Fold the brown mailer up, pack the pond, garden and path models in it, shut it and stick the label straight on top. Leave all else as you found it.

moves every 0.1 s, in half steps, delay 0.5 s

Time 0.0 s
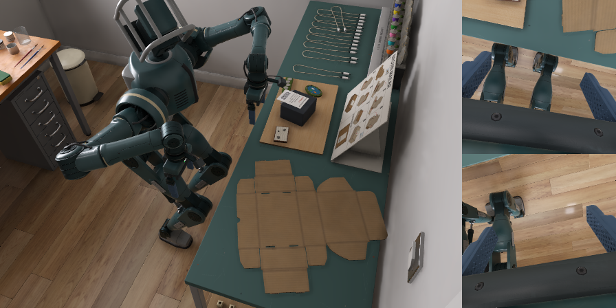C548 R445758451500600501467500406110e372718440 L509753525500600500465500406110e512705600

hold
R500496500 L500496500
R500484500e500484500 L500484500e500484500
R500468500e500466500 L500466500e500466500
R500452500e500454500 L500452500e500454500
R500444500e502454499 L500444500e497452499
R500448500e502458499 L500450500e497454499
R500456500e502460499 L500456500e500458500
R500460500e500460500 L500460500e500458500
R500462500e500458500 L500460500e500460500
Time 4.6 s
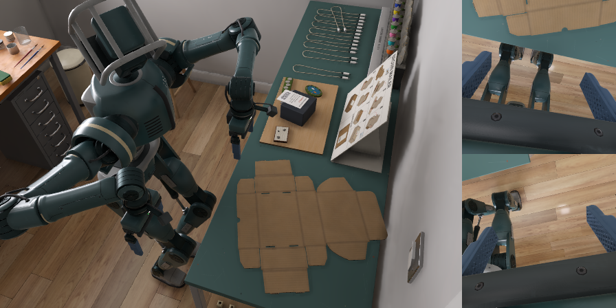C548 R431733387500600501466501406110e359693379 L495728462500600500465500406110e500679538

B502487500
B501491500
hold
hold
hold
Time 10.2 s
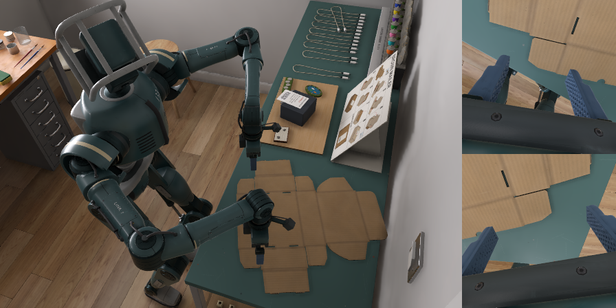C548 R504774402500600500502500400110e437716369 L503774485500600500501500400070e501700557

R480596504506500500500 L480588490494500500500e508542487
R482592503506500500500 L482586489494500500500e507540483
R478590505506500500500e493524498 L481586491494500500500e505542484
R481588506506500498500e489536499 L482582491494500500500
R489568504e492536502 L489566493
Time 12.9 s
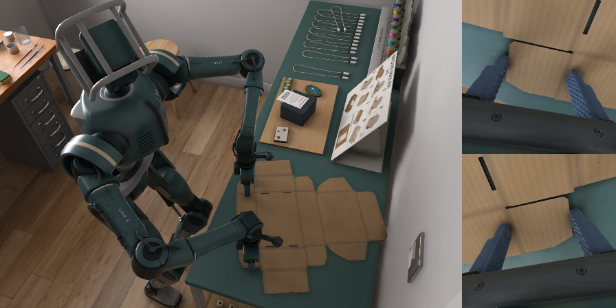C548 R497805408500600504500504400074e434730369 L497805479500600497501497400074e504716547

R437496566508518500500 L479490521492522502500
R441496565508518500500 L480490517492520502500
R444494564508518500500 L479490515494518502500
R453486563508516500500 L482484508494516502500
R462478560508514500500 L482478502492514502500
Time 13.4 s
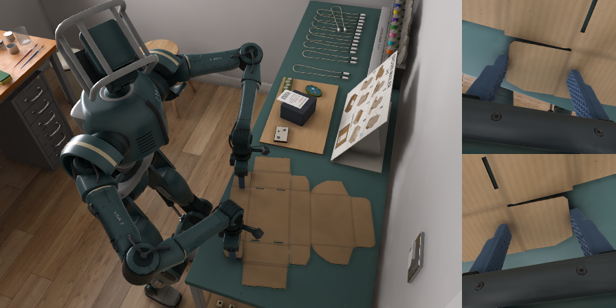C548 R483803417501600503485503401073e429730365 L494803488500600497486497401073e503714555

R481472552 L483472486490510503500
R499472542 L485470473
R509474541 L485472465
R512478544 L484476461
R513484548 L483482459
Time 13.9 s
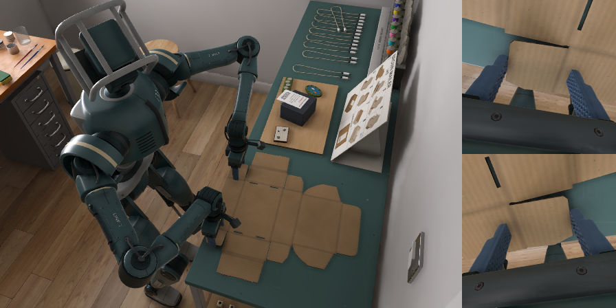C548 R468802428502600502469502405074e427732365 L490801496500600498470498405074e501712563

R513490548514500498490 L482488455489502505490
R513496548521500493500 L482494455483502507500e504502492
R514504546529502491481 L482500457474502510478e497512509
R513516540536500489500 L484512461465500515500e490528535
R511528534541500489478 L485524465461500516478e486542550
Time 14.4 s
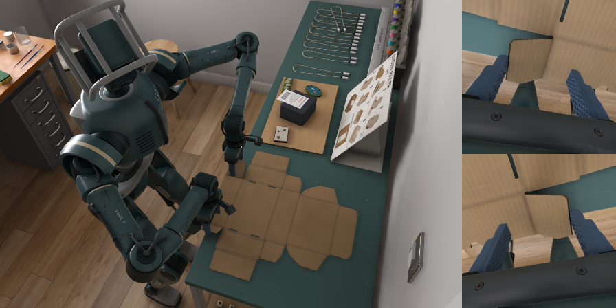C548 R467793435501600501466501406074e432730368 L488793493500600498467498406073e501708561

R508540527538500488500e450534476 L487538473463500516500e485546547
R507546521532502490500 L489544478467500515500
R509542522528500489500 L492544480472500511500
R510532524520500492500 L491532478477500507500
R506532519513500494500 L492532480485500505500
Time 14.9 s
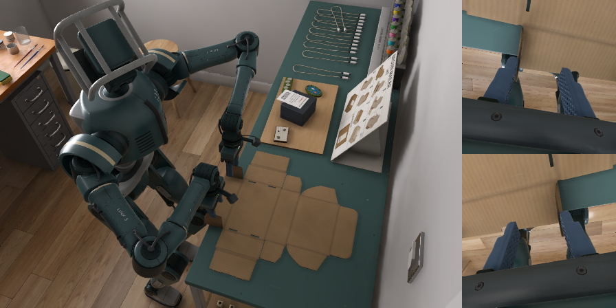C548 R470788445506599514467515407047e434730369 L484787484496599486466485407047e501707560

R504530513508500498500 L495530485
R502524508504500499497 L497522490496500501497
R502516506 L499514496
L499508498
hold
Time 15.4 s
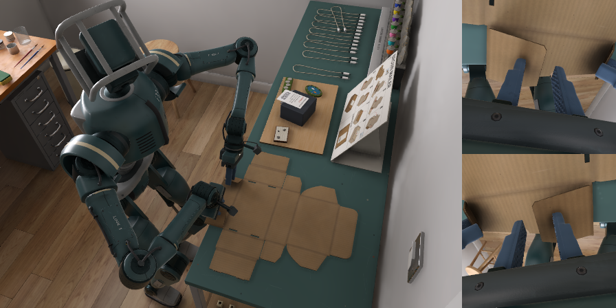C548 R472797452514591539469542415034e425738366 L482796477486591461469458414034e499717567

hold
hold
hold
R503482501 L502480499502500499500
R506454500497498503500 L506454500506500498500
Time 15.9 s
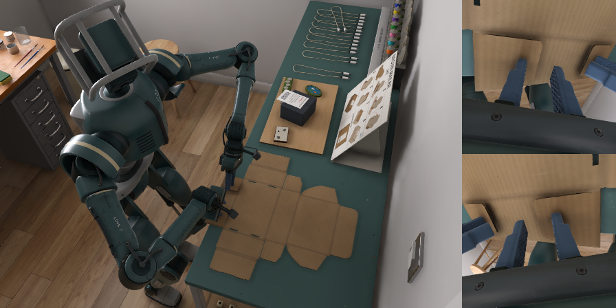C548 R473801454516589542470545416031e425741367 L481800475485589457470454416031e499721566

R505424496489500504500 L507424502511500496500
R505416490483500505500e521472502 L511418507517498495500e505438490
R522440464487500504500e515456495 L542440514513500494500
R542476434493500504511e497458484 L576476522510500497512
R548498412491500505500 L592500540510500497500
R535506403487500506521 L589506556513500496519
R518510396483500505500 L578512570517500493500
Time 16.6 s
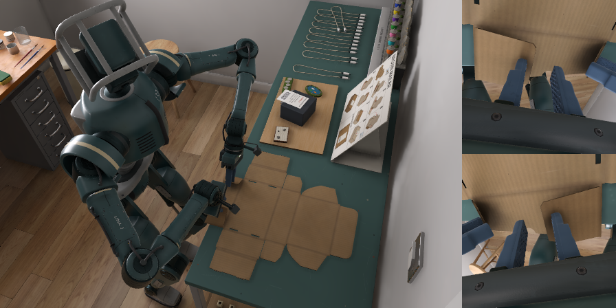C548 R474793453514591539469542414031e428737367 L482792475486591461470458414031e499716566

R507514395481500506517 L570516577518500492516
R501514395481500506500 L567516582519500494500e486492523
R499516396481500506507 L567516582519500494506
R499524398481500506500 L564524578518500492500
R499538404483500505500 L559538574517500493500
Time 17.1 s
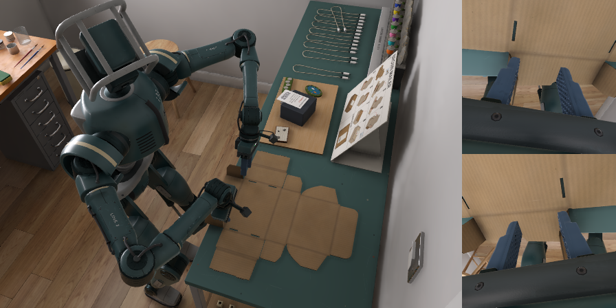C548 R482786436510595529468531410051e427729364 L499785483490595471468469410051e498709570

R496562428487500506500 L541562558513500496500
R494580454490500503500 L523580541510500497500
R496572480494500502500e504520507 L508570518506500498500
R499548496e509514508 L501548504
R503522510e511508507 L497522490
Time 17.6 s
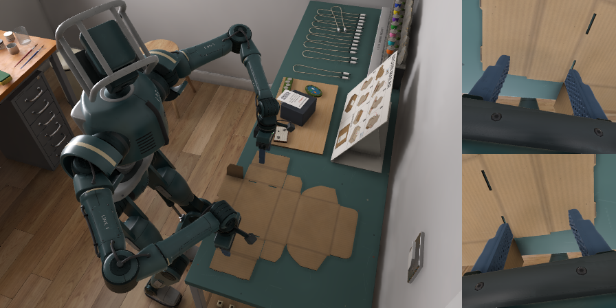C548 R483790409505599513467514407070e419726359 L517789504495599487467486407070e494709576

R505508517e513504507 L495508483
R508506527 L492506473
R510504532 L488504468
R508502525 L490502476
hold
